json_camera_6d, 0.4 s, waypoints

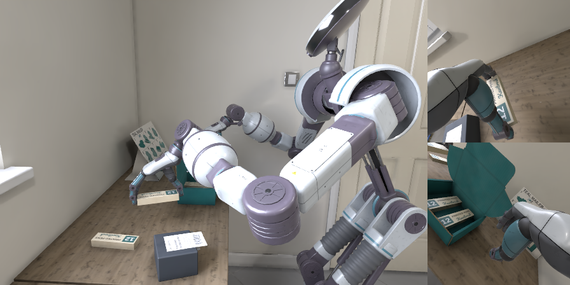R -31 46 1540, -18 95 24, -95 -10 -31, 61, tips 22 17 154, 30 99 154, 6 99 154. L -202 189 1033, -2 97 24, 96 -4 26, 119, tips 21 26 144, 30 -135 150, 6 -133 154. Base. Camera 1333, 1 -97 -24
{"right": {"position": [-0.031, 0.046, 1.540], "rotation": [0.271, 0.286, -0.919, -0.945, -0.103, -0.310], "gripper": 0.061, "thumb": [0.022, 0.017, 0.154], "index": [0.030, 0.099, 0.154], "middle": [0.006, 0.099, 0.154]}, "left": {"position": [-0.202, 0.189, 1.033], "rotation": [-0.267, -0.234, 0.935, 0.963, -0.042, 0.265], "gripper": 0.119, "thumb": [0.021, 0.026, 0.144], "index": [0.030, -0.135, 0.150], "middle": [0.006, -0.133, 0.154]}, "base": [0.000, 0.000, 0.000]}

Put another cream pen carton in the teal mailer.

{"right": {"position": [-0.031, 0.046, 1.540], "rotation": [0.270, 0.287, -0.919, -0.945, -0.101, -0.310], "gripper": 0.062, "thumb": [0.022, 0.017, 0.154], "index": [0.030, 0.099, 0.154], "middle": [0.006, 0.099, 0.154]}, "left": {"position": [-0.111, 0.175, 1.068], "rotation": [0.151, -0.244, 0.958, 0.989, 0.044, -0.144], "gripper": 0.119, "thumb": [0.019, 0.024, 0.144], "index": [0.030, -0.130, 0.152], "middle": [0.006, -0.126, 0.155]}, "base": [0.000, 0.000, 0.000]}
